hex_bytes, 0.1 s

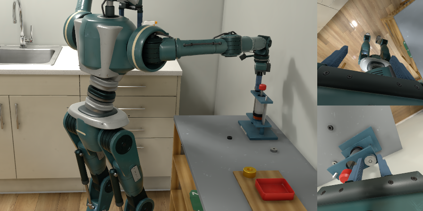R 486 603 1877, 1 100 -1, 17 1 98, 36. L -119 356 1991, 0 100 0, 72 0 -69, 110. Base. Camera 1626, 1 36 93, 100 -4 0

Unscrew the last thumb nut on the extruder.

8008008007FC7FAACEAC6800800800800800800000800800800
